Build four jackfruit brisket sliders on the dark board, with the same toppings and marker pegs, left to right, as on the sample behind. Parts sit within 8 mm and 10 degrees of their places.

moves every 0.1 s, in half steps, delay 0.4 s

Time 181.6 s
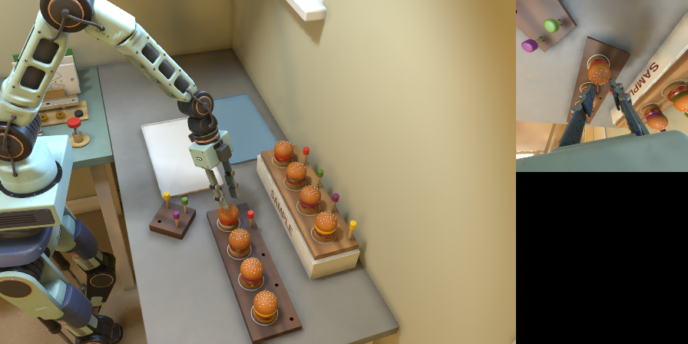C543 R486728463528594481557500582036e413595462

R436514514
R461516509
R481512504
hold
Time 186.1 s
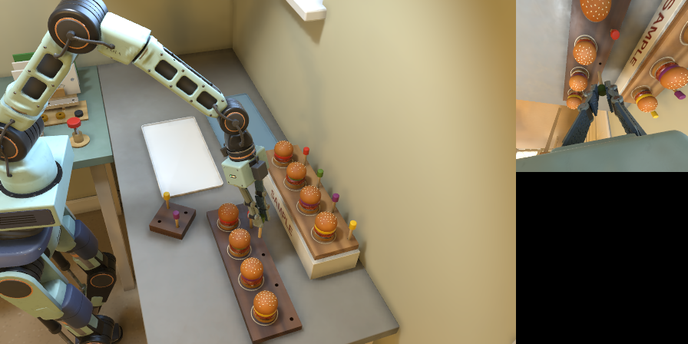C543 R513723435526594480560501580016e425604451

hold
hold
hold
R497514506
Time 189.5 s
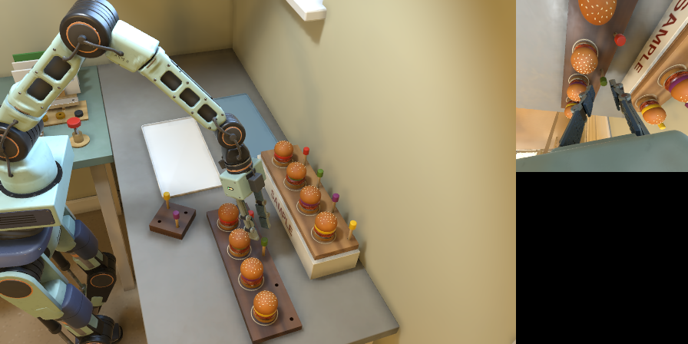C543 R505727439528594480560500580036e419599455

R397502535
R395502535501498504500
R397502533
R410508529
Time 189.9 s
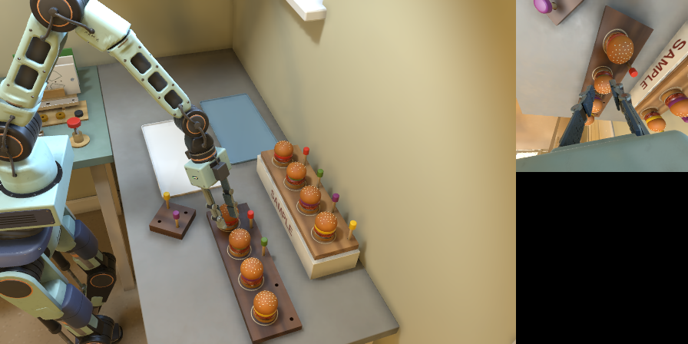C543 R486727445529594480559499581036e409593460

R430516525
R457518517
R481514508
hold
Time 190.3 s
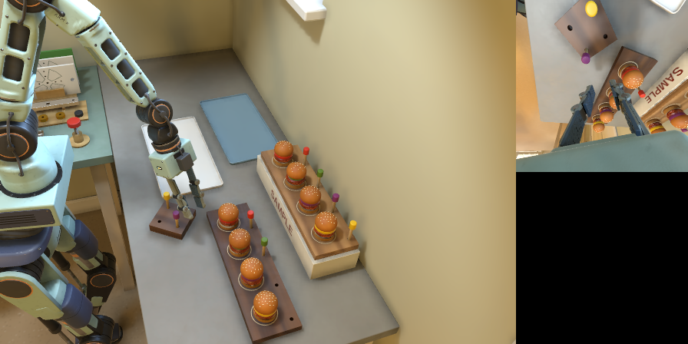C543 R464727453528594480558499581036e395587465

hold
R500502498
hold
R500500500
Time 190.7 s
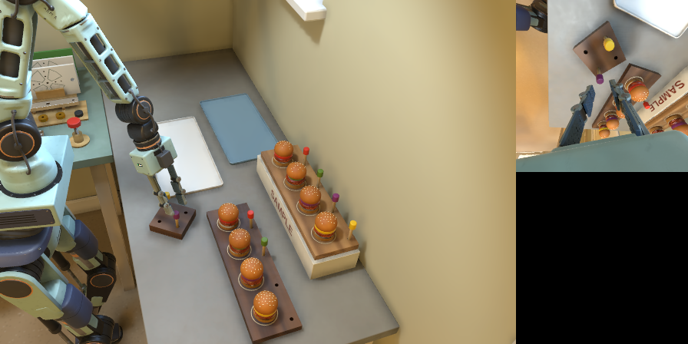C543 R454729457528594480558500582036e391586469

R500506500
R500516500
R500530500
R500542502
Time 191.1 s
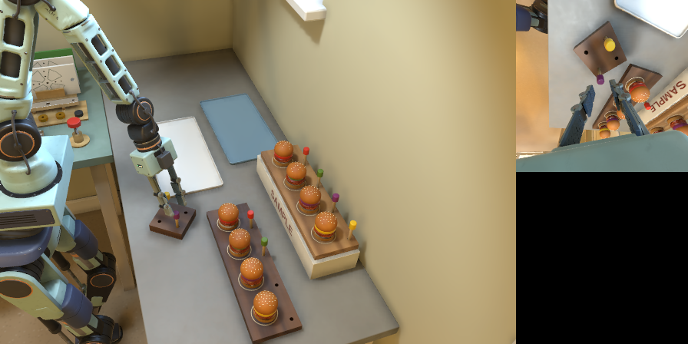C543 R454730457528594480558500581036e392586469

R500538502
R500524500
R500510500
hold
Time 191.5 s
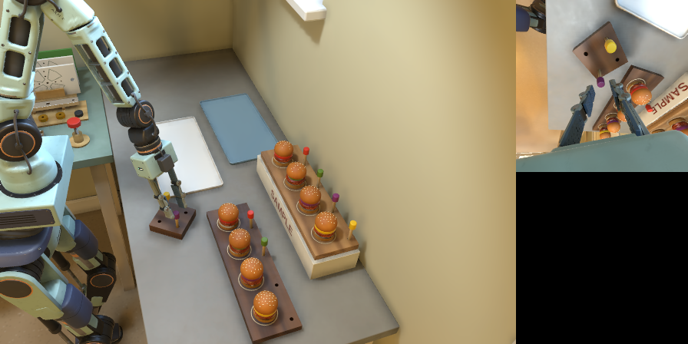C543 R454734456528594480558500581036e395588473

hold
hold
R500500500500500500476
hold
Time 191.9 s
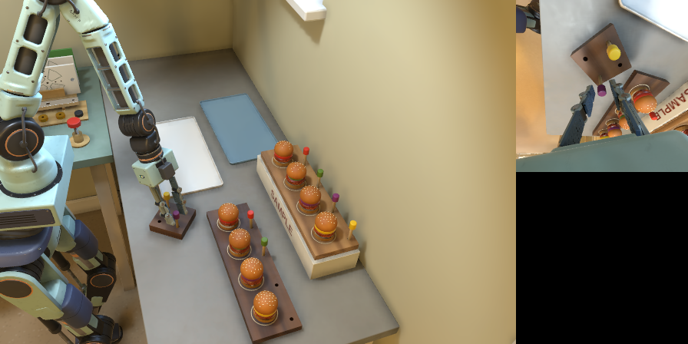C543 R454739457528594480558500581036e400593483

hold
hold
R500500500500500500492
hold
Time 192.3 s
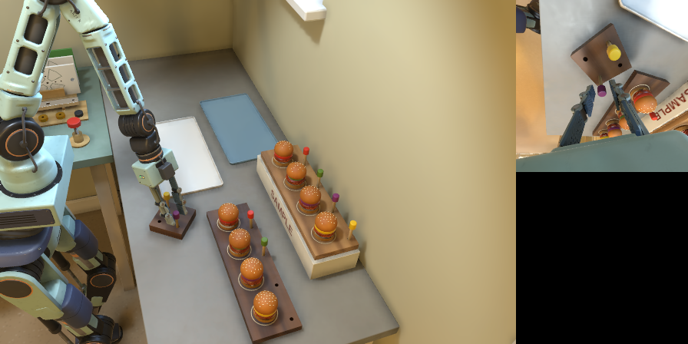C543 R454739457528594480558500581032e400592483

R500490500
R500474500500500500504
R502450498
R505424495
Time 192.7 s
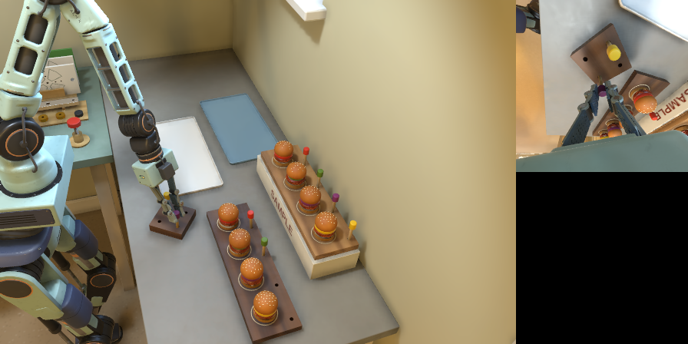C543 R454739457528594480558500581016e400593483

R514408488
R531408478500500500500
R555422467
R575440453
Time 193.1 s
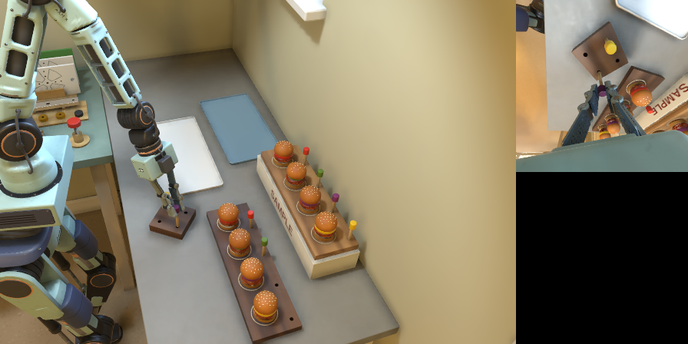C543 R454729456528594480558500581016e391586468

R584458446
R590470441
R592482441498498498500
R595488440
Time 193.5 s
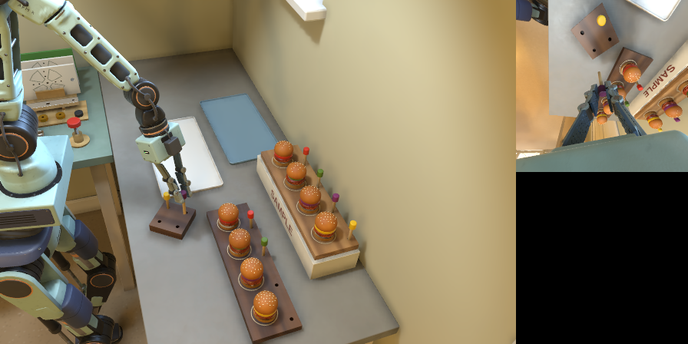C543 R462713451528594481558500581016e382583460

R593494439498500498500
R593498439
R592504441
R590512443
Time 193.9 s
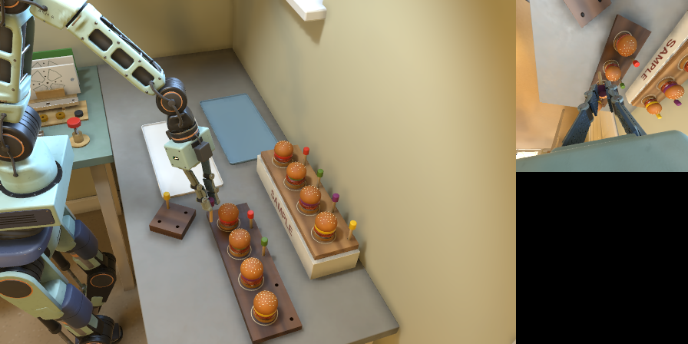C543 R482707438527594481558500582016e392585458

R590524443
R586538445
R575556451
R559576463e566562470
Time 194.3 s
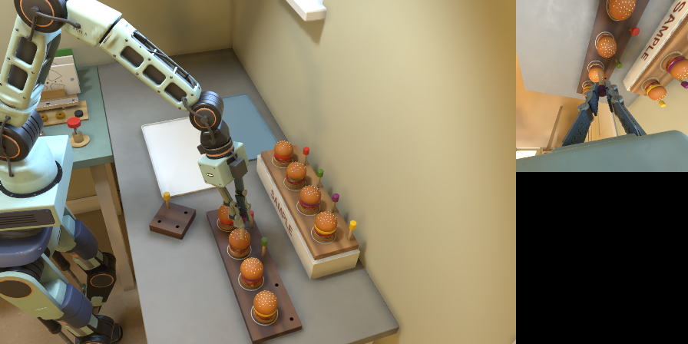C543 R504708424527594481558500582016e412594453

R539582477e551554476
R520574488
R504550499
R500526500
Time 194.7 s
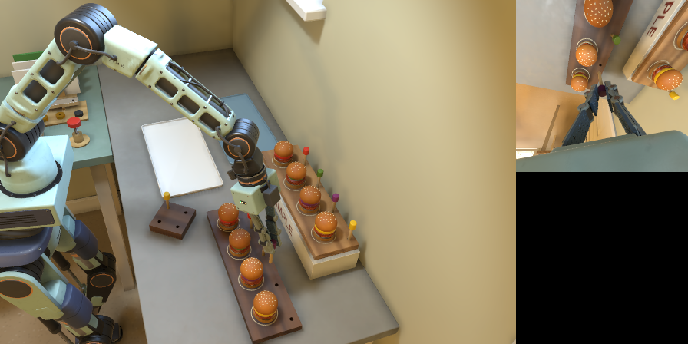C543 R520720413527594481558500582016e428607446

hold
R498502502
hold
hold
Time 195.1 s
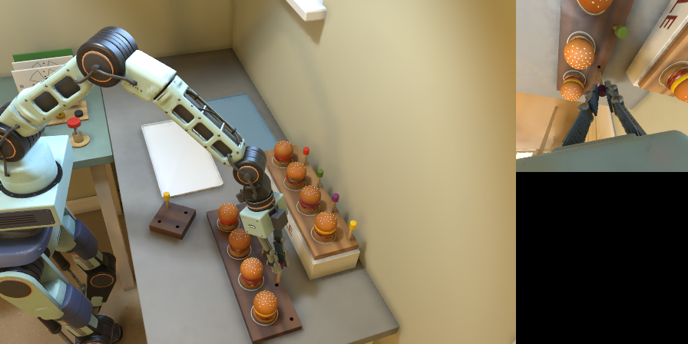C543 R522732411528594481558500582016e433613444

hold
R497514506
R495526509
R497524506
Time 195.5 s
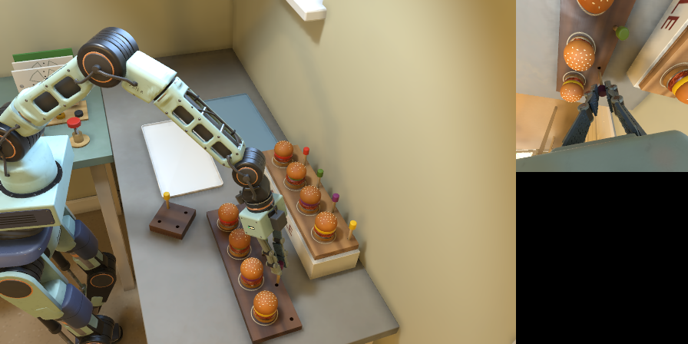C543 R522732411528594480558500582016e433613444

R502514500
R502512498
R502514500
R500514502
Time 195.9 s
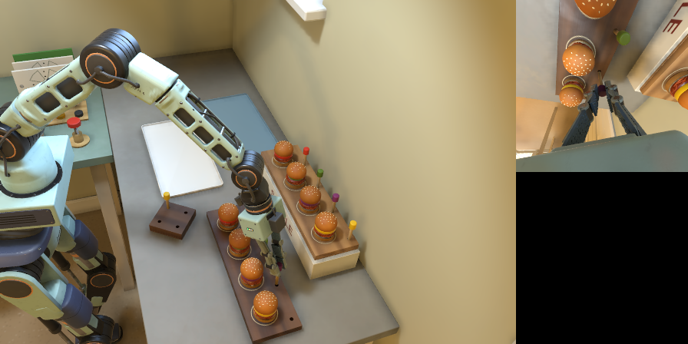C543 R521736413528594480558500582016e434615445

R500514502
R500512500
R500508500
hold
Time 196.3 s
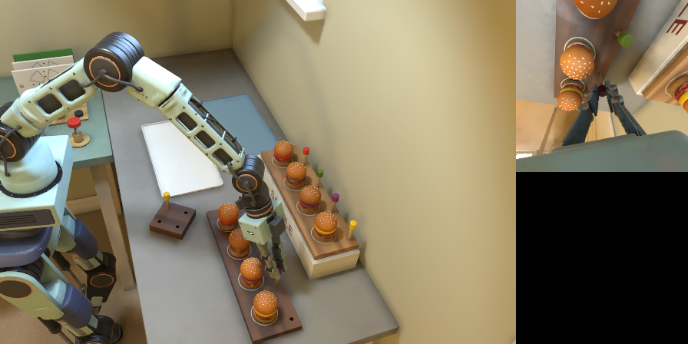C543 R522738412528594481558500582016e435616445

hold
R500502500500500500520
hold
hold
hold
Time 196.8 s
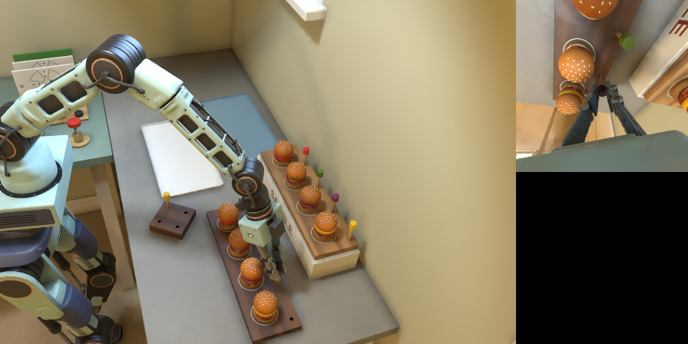C543 R522740413528594480558500582016e436617445

hold
hold
R500490500
R500476500
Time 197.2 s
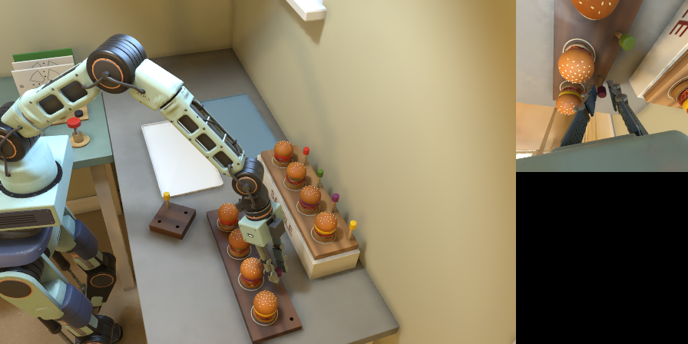C543 R522741413528594480558500582034e436617445

R498458502
R496444503
R480446516
R453464536
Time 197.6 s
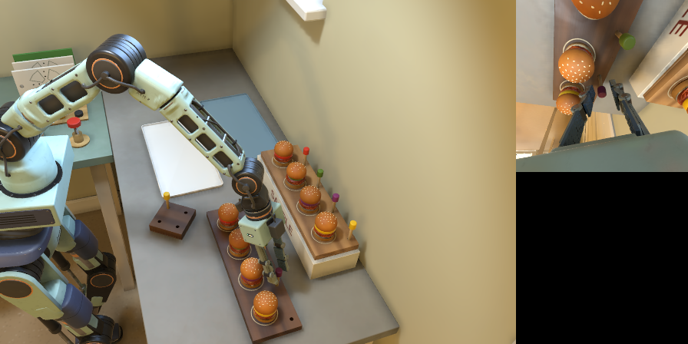C543 R522739413528594480558500582036e435616445

R433484552
R421496562500502500500
R415500568
R413502567500504502500
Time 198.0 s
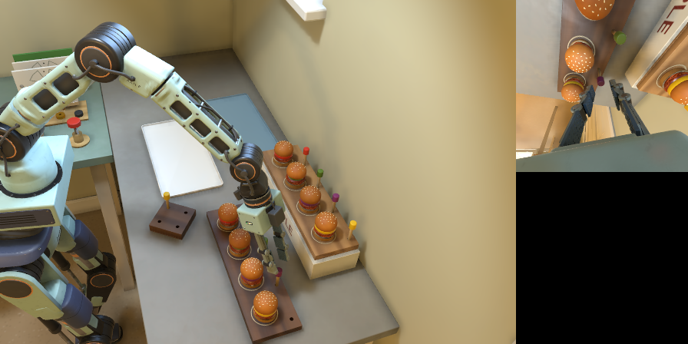C543 R519728415528594480558500582036e429608448

R415502566
R415502568
R415500566502502502500
R415502568
